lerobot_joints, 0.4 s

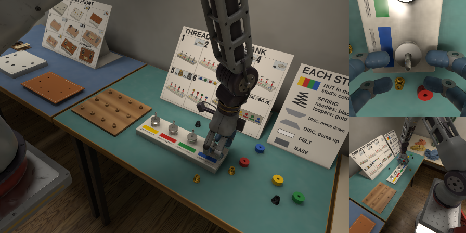R joints 31 53 103 0 25 -32, 644 -283 48, -1 1 -100, 100 1 -1, 40, tips 18 -28 130, 18 28 131, -18 27 131, -18 -28 131. Torso joints 573. Base. Camera 120 -429 575, 68 40 -62, 55 -84 6
{"j1.pos": 31.0, "j2.pos": 53.1, "j3.pos": 102.9, "j4.pos": 0.3, "j5.pos": 24.5, "j6.pos": -31.9, "grip.pos": 32, "thumb_x.pos": 18.4, "thumb_y.pos": -27.7, "thumb_z.pos": 130.5, "index_x.pos": 18.4, "index_y.pos": 28.2, "index_z.pos": 131.0, "middle_x.pos": -18.4, "middle_y.pos": 27.2, "middle_z.pos": 130.8, "ring_x.pos": -18.4, "ring_y.pos": -27.7, "ring_z.pos": 130.8, "t1.pos": 572.7, "forward.pos": 0.0, "left.pos": 0.0, "turn_left.pos": 0.0}

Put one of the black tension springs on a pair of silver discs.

{"j1.pos": 29.4, "j2.pos": 48.6, "j3.pos": 103.4, "j4.pos": 0.3, "j5.pos": 28.4, "j6.pos": -28.8, "grip.pos": 28, "thumb_x.pos": 18.4, "thumb_y.pos": -25.2, "thumb_z.pos": 130.5, "index_x.pos": 18.4, "index_y.pos": 24.7, "index_z.pos": 131.0, "middle_x.pos": -18.4, "middle_y.pos": 23.7, "middle_z.pos": 130.8, "ring_x.pos": -18.4, "ring_y.pos": -24.2, "ring_z.pos": 130.8, "t1.pos": 572.7, "forward.pos": 0.0, "left.pos": 0.0, "turn_left.pos": 0.0}
